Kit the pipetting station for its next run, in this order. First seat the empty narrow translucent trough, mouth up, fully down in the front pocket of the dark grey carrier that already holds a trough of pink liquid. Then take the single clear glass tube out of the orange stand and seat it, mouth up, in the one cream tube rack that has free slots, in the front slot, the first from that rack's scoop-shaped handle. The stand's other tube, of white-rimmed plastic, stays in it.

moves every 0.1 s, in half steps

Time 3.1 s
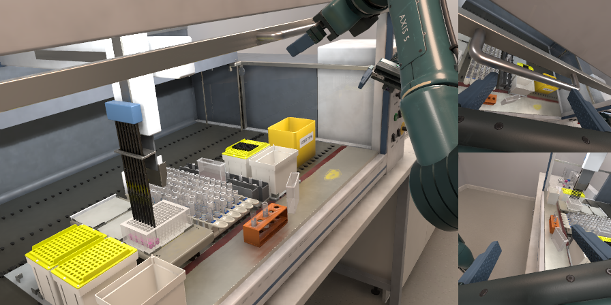C521 R595571517442530424420461546110e689594548 L536519445459542581570458557110e556551349

L500500500500500500497
L504512502498502502500
L509530507494508505493
L515552513491514509500e513522489
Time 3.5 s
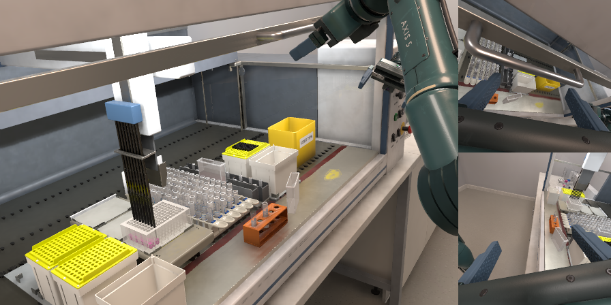C521 R595571517442530424420461546110e689594548 L537523446461544581573461556101e558551348

L520574516487518511493e508546499
L524590520483522514500e503566512
L526600522481526516493e506574518
L528602523482526518500
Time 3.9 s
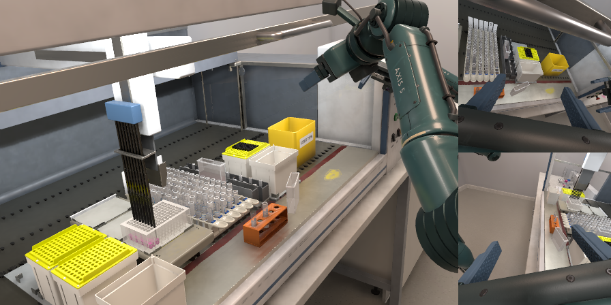C521 R595571517442530424420461546110e689594548 L542540450469549582584474547086e559564349

L528604523480526518493
L525600526479526516500
L517600531479526516495
L510596537479526514500e497520514
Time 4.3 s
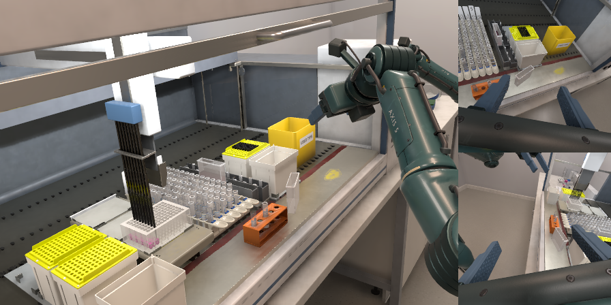C521 R595571517442530424420461546110e689594548 L547564457479558579595493530074e562573350

L504592542477522510500e483520534
L495588549474514504500e470526559
L485588554468506497496e462534586
L476584561465502491500e460536606
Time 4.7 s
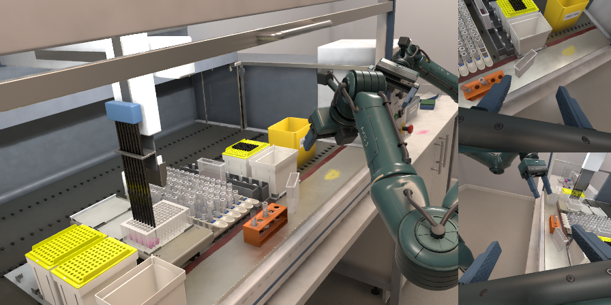C521 R595571517442530424420461546110e689594548 L546581466484570569598500522070e557579362

L472578565465502491500e465528614
L468572565465502493500e471518611
L466568568467500493497e479510611
L468562563469500493500e484502600
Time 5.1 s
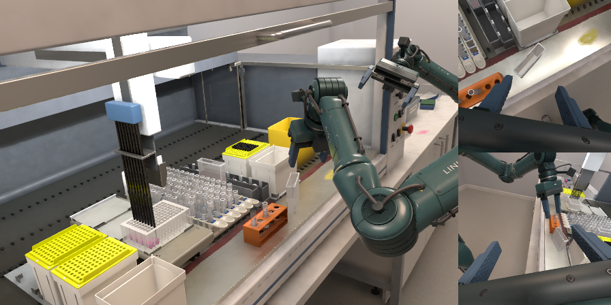C521 R595571517442530424420461546110e689594548 L539597480490586549598500520067e551583386

L471554555473500493500e482480580
L476540541480500496500e479466554
L481526528488500497500e483466534
L489516515494500499500e490478517
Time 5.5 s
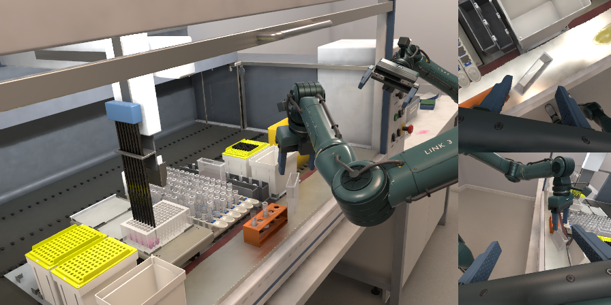C521 R595571517442530424420461546110e689594548 L534606490493594534598500520067e547578400

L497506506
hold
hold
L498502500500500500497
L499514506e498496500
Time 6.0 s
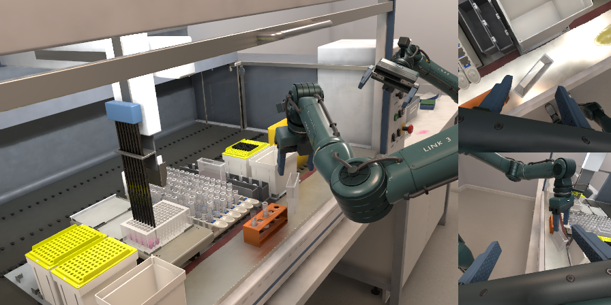C521 R595571517442530424420461546110e689594548 L534607491493594534598500520067e546577401

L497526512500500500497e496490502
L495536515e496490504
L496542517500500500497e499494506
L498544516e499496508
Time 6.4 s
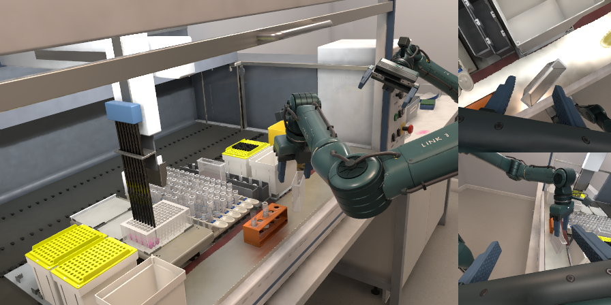C521 R595571517442530424420461546110e689594548 L533613493493594533598500520058e546575402

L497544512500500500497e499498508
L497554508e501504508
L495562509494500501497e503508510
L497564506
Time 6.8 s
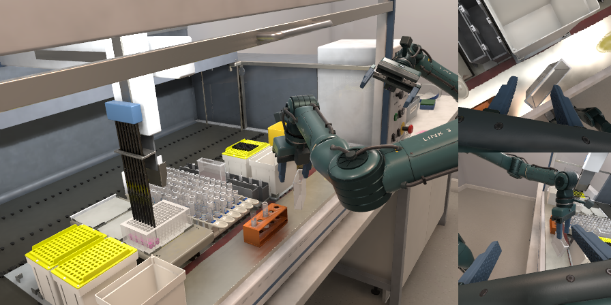C521 R596571516442530424420461546110e689594548 L533614496495593537598498519052e545572403

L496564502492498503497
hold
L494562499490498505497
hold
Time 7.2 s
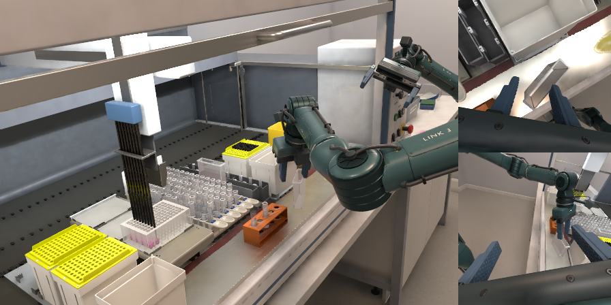C521 R596571516442530424420461546110e689594548 L533614497496592538598497518048e545573402

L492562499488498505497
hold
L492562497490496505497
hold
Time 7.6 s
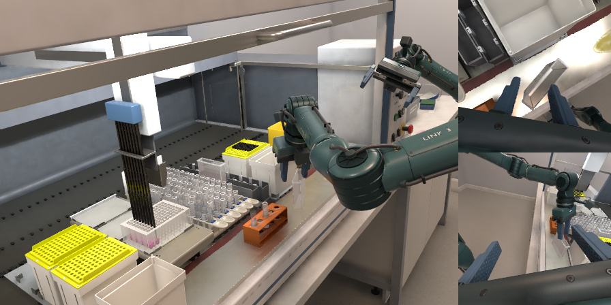C521 R596571516442530424420461546110e689594548 L533614497496593538598497518044e545573403

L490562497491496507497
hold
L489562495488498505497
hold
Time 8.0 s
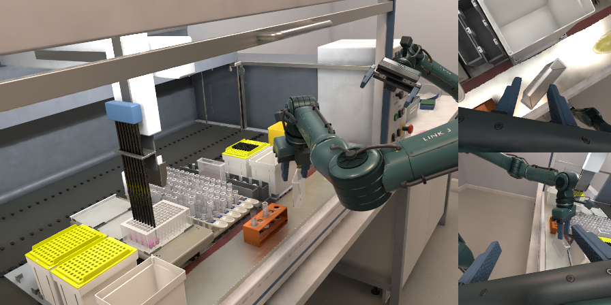C521 R596571516442530424420461546110e689594548 L534614497496592538598497518041e545573403

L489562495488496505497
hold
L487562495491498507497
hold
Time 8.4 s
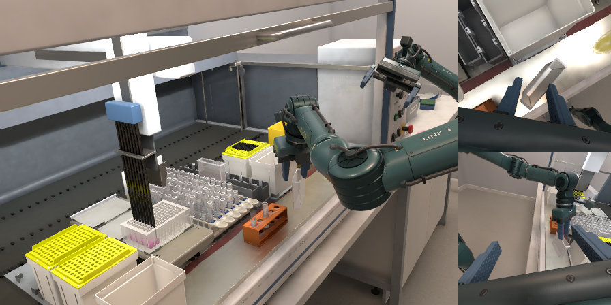C521 R596571516442530424420461546110e689594548 L534614497496592538598497518038e545573403

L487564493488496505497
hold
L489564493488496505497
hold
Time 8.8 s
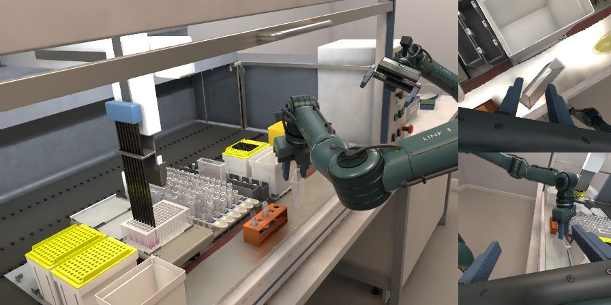C521 R596570516442530424420461546110e689594548 L534614497496592538598497518036e545573403

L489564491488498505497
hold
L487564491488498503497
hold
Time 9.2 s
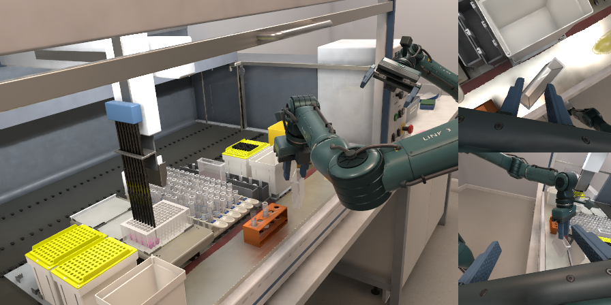C521 R596570516442530424420461546110e689594548 L534614497496592539598497518033e545573403

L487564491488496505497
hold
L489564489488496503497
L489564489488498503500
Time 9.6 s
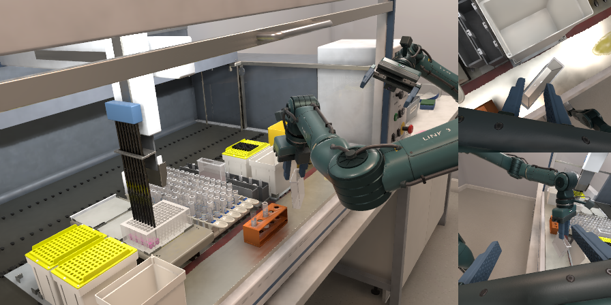C521 R596570516442530424420461546110e689594548 L534614498495592539598497518030e545573403

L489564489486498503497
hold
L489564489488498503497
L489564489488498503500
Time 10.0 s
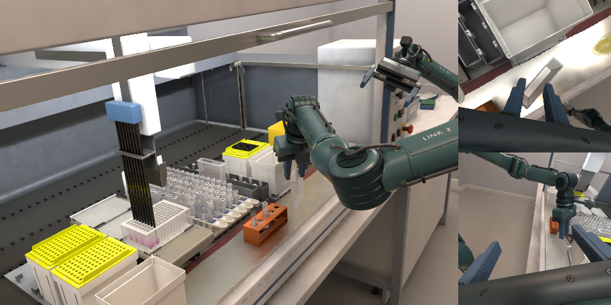C521 R596570516442530424420461546110e689594548 L534614498495592539598498518028e545573403

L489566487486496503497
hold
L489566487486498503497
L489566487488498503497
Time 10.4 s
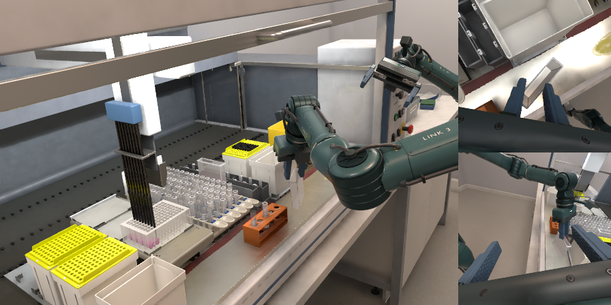C521 R596570516442530424420461546110e689594548 L533614498495592539598498518027e545573403

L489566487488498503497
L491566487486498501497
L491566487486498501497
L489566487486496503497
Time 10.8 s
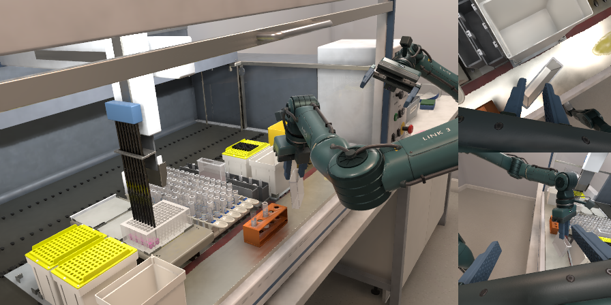C521 R596570516442530424420461546110e689594548 L533614498495592539598498518027e545573403

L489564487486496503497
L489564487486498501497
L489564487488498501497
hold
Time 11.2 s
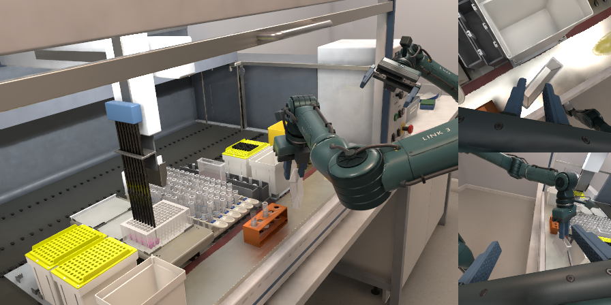C521 R596571516442530424420461546110e689594548 L533614498495592539598498518027e545573403

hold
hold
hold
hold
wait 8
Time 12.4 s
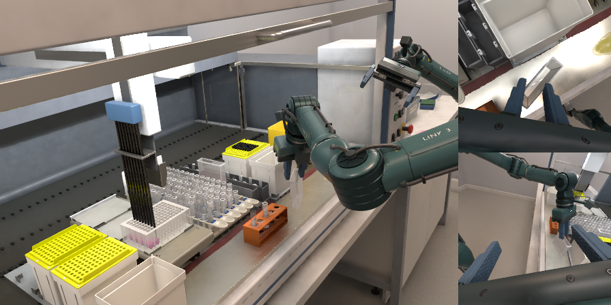C521 R596570516442530424420461546110e689594548 L533614498495592539598498518027e545573403

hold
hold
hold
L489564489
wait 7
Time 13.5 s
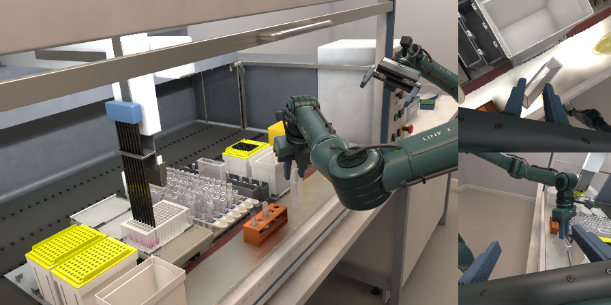C521 R596570516442530424420461546110e689594548 L533614498495592539598498518027e545573403

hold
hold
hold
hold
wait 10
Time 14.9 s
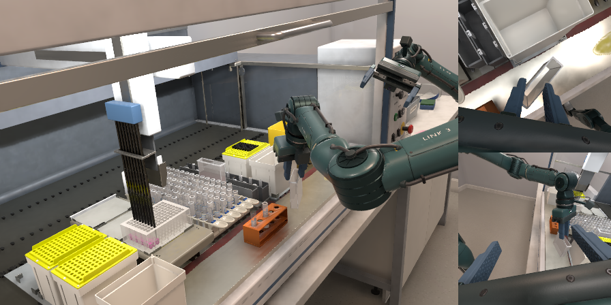C521 R596570516442530424420461546110e689594548 L533614498495592539598498518027e545573403

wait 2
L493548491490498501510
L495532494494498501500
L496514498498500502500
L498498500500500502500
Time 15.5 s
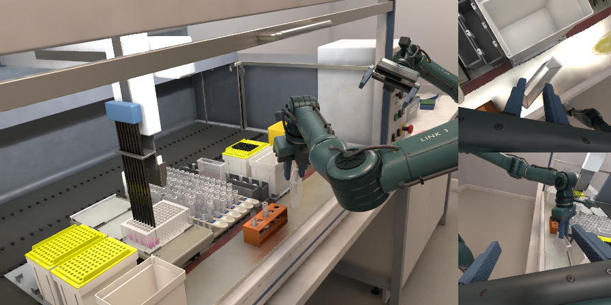C521 R595571517442530424420461546110e689594548 L534614498495592539598497518027e545573402

L498488500498498502490
L502480500496496502524
L506478499494496503500
L510484501494494501540
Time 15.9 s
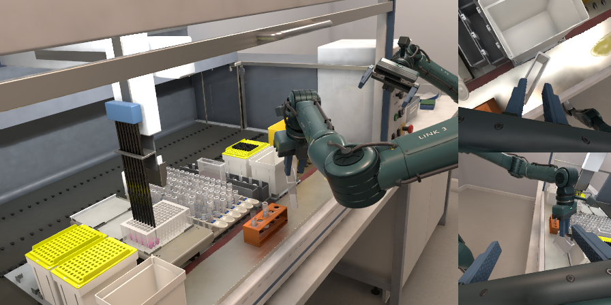C521 R595571517442530424420461546110e689594548 L534610498494593537598499520029e544571403

L512494501494494501540
L512498501494496501539
hold
hold
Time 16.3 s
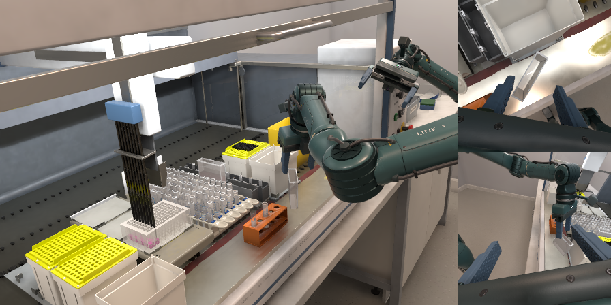C521 R595571517442530424420461546110e689594548 L536609498492594533597500523065e544570405

L500502500
hold
hold
hold
L500504500
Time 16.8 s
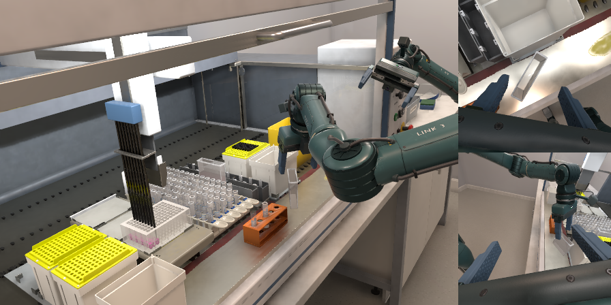C521 R595571517442530424420461546110e689594548 L536609498492594533597500523077e544570406

hold
hold
hold
L494512505500502500496
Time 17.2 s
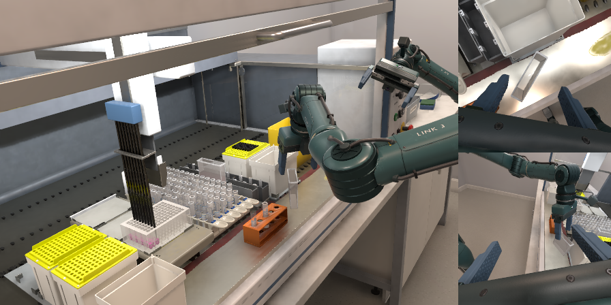C521 R595571517442530424420461546110e689594548 L536610498492594533597500523077e544570405

L491526511
L491534515500502500497
L495532515500502500497
L497534512500500500497
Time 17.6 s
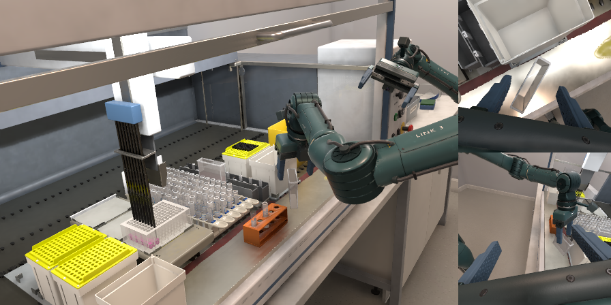C521 R595571517442530424420461546110e689594548 L534615500493594533598500521070e545572408

L497534510500500500497
L499530510500500500497
L501522508500500500497
L500514504500500500497
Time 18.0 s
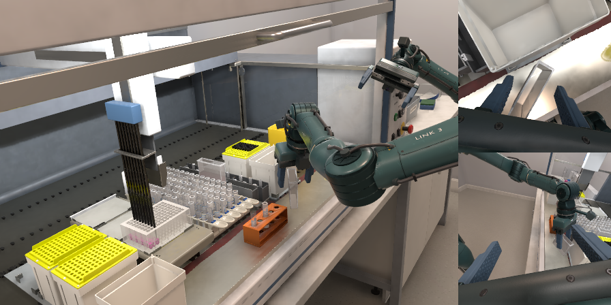C521 R595571517442530424420461546110e689594548 L534622503493594533598500521064e546575410

L500506502500500500497
L500500500500500500497
L500500500500500500497
L500500500500500502497
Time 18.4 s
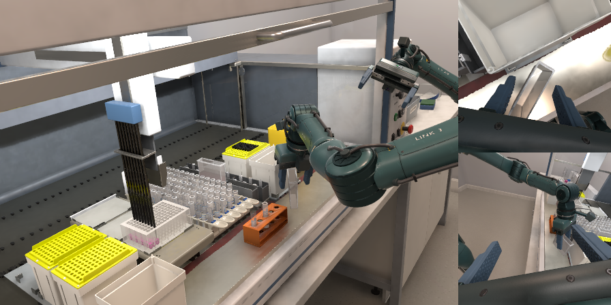C521 R595571517442530424420461546110e689594548 L534622503493594533598500521058e547575410

L500500500500500502497
L500500500500500500497
L500500500500500500497
L500500500500500500497
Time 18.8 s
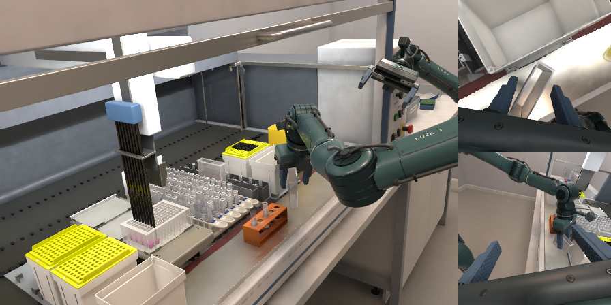C521 R595571517442530424420461546110e689594548 L534622503492594533598500521052e547575410

L500500500500500500497
L500500500500500500497
L500500500500500500497
L500500500500500500497
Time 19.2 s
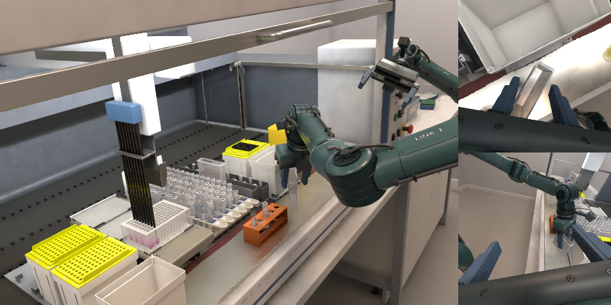C521 R595571517442530424420461546110e689594548 L534622503492594533598500521046e547575410

L500500500500500500497
L500500500500500500497
L500500500500500500497
L500500500500500500497
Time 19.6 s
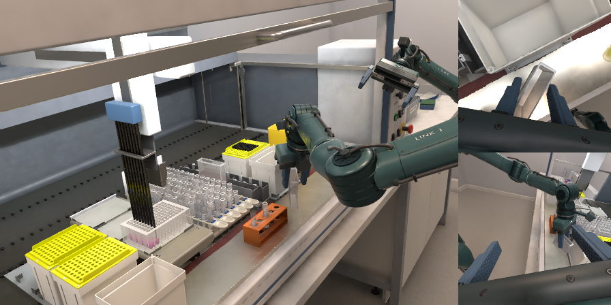C521 R595571517442530424420461546110e689594548 L534622503492594533598500521040e547575410

L500500500500500500497
L500500500500500500497
L500500500500500500497
L500500500500500500497
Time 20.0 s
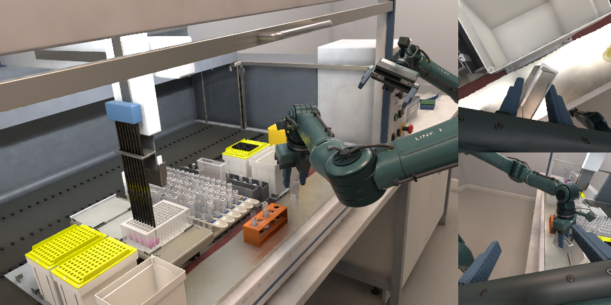C521 R595571517442530424420461546110e689594548 L534622503492594533598500521034e547575410

L500500500500500500497
L500500500500500500497
L500500500500500500497
L500500500500500500497
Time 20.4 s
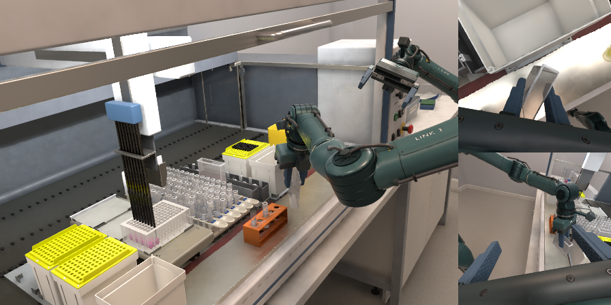C521 R595571517442530424420461546110e689594548 L534622503492594533598500521028e547575410

L500500500500500500497
L500500500500500500497
L500500500500500500497
L500500500500500500497
